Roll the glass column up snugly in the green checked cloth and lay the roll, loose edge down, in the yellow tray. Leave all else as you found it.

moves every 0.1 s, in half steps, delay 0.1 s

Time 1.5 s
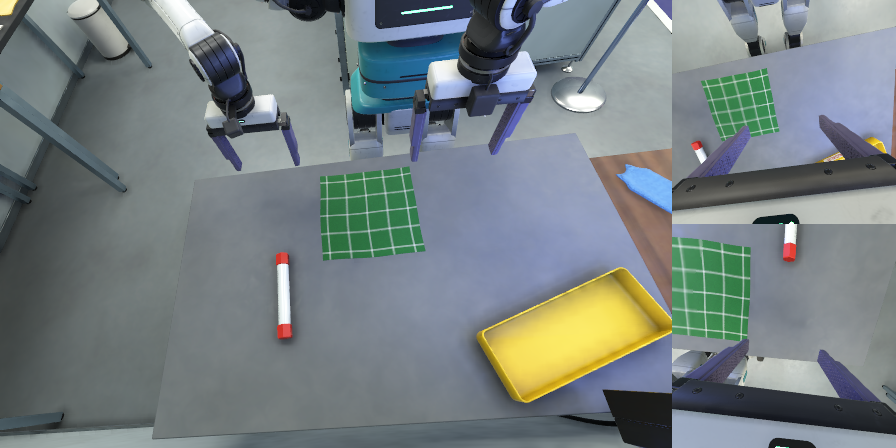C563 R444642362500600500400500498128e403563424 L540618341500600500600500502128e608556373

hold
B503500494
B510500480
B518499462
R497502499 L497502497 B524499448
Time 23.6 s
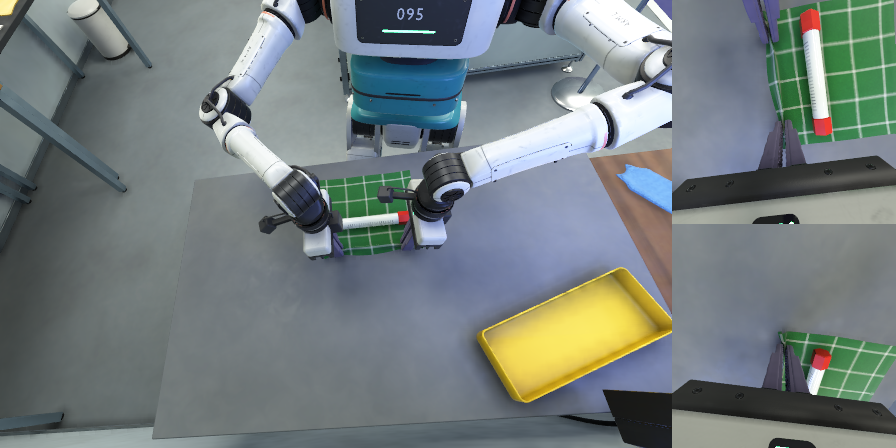C563 R482672317515599500495501600006e427616377 L521672319485599499495501600006e601582334

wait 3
R499498503496500500490 L501498502497502499500
R500488504491500501500 L502488503493502500500
R500474507488500500500 L501474506488500500500
R500464512488500500500 L500464512486500499500
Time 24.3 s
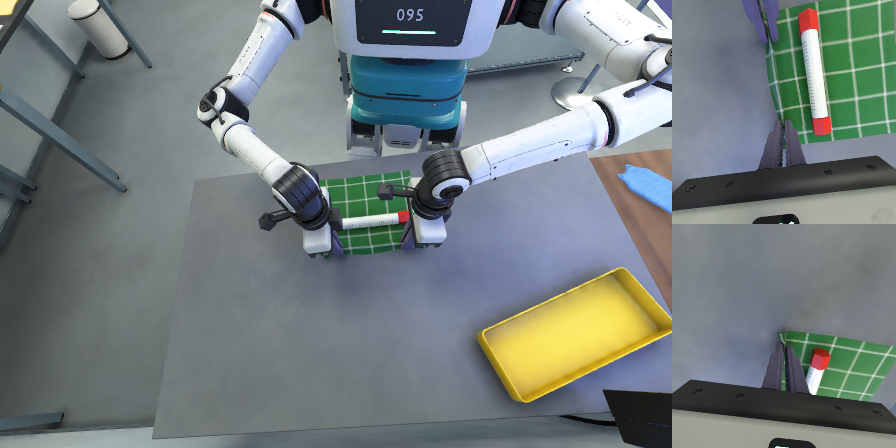C563 R482671317515599497496504600006e426616378 L521671319485599496496503600006e602581335

R498462517488500500500 L498462517486500499500
R498464524488500500500 L498464524487500498500
R499468533487500498500 L499468533488500500500
R498474540487500498500 L498474540488500500500
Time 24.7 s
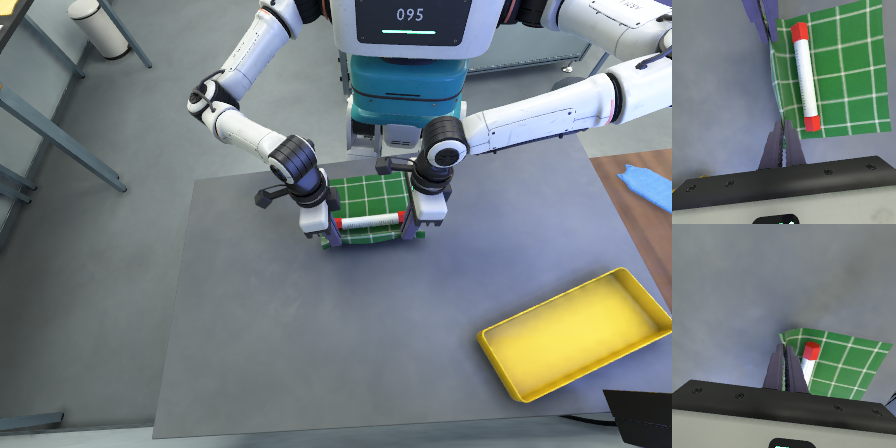C563 R481663321515598487496514599005e420614382 L521663323486598486496514599006e602574336

R498484548488500500500 L498484545487500498500
R498494548488500500500 L498496548487500498500
R497508543488498500500 L498508545488500500500e473482502
R497516539488498500500 L500516539488500500500
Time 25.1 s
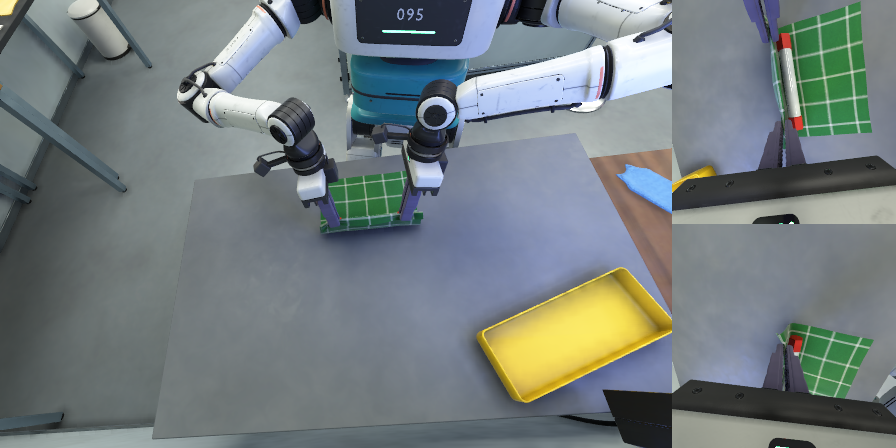C563 R481659331515596477496524597005e413614390 L521659333486596476496524597006e600569337

R499524531488500500500 L498522529487500498500
R499526522488500500500 L499526522489500497500
R500524512487500498500 L500524512488500500500
R500520504487500498525 L500520504488500500524
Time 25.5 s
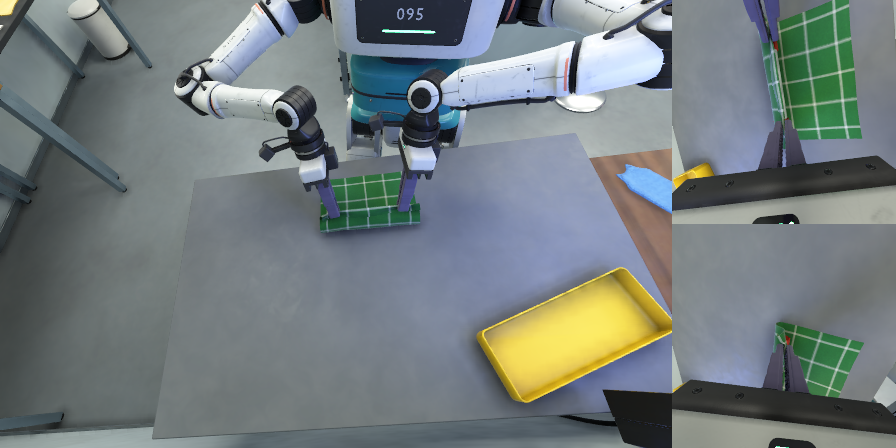C563 R480663338515593468495533594005e408617398 L520663340487593467496533594006e592568336

R501512502 L501512502493500500500
hold
L501504497500500500500
hold
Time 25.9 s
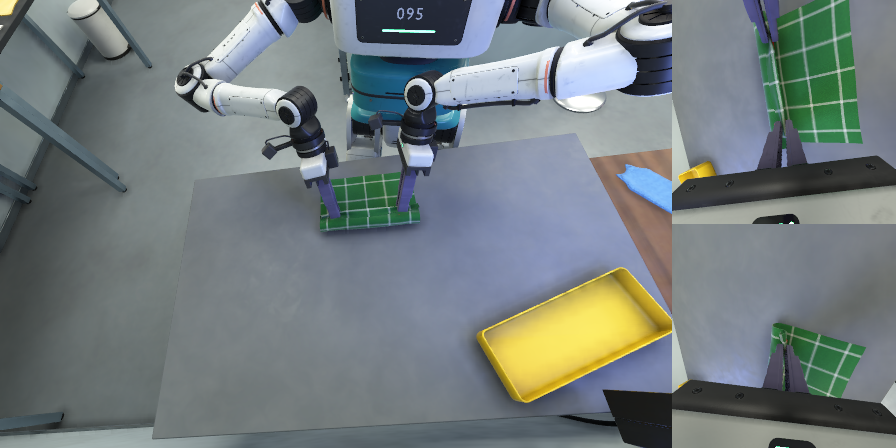C563 R481666339516591462496539592010e406618402 L520666341487591461496538592018e588569336

L500500500
R500498500503500501510 L500498500503500501510
R500488496517500502500 L501488497516500500500
R499478494533500501506 L501478495533500501506
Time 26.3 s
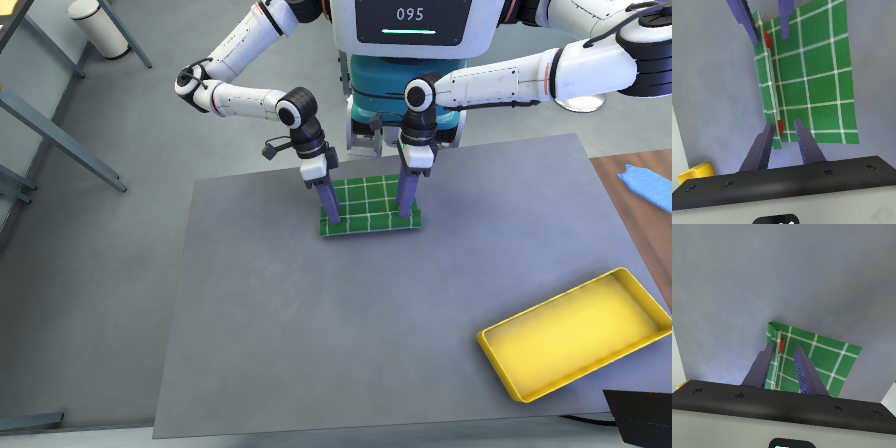C563 R480666339516592463496538592040e407618402 L520666340487592462496538593040e589569336

R496480489549500501500 L511480491549500501500
R491486484559500502500 L515486486561500501500
R495494480562500503500 L511494480562500503500
R501502478558500503500e573462418 L503502477559500505500
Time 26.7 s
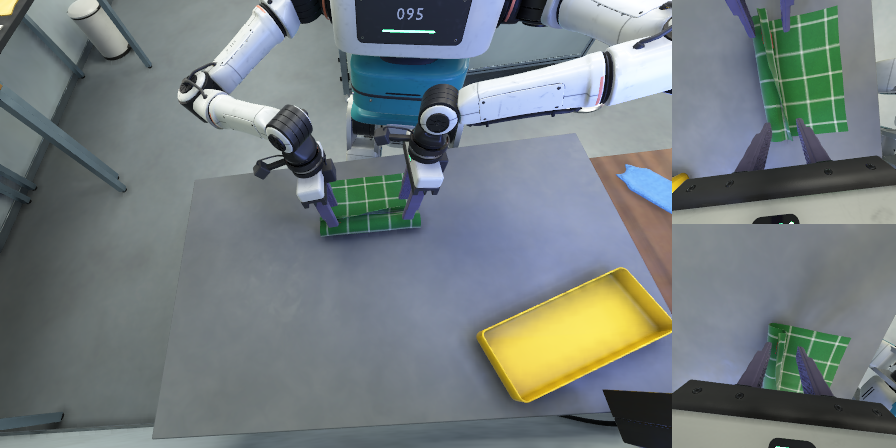C563 R479662336515599497495504600046e415614387 L522662338486599495495504600046e603572337

R501506478553500504500e573450427 L501506481554502505500
R499510482546500503500e575456438 L499510487549502504500
R499512487540502502500e579466445 L498512489543500503500
R498508489524502502500 L498508492526500501500
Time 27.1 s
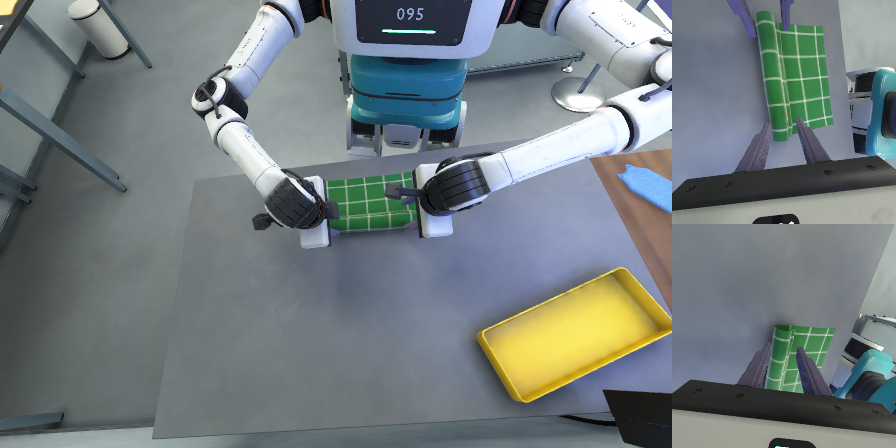C563 R480663332513592538495463593046e432605371 L523663334483592536496463593046e604585334

hold
hold
hold
hold
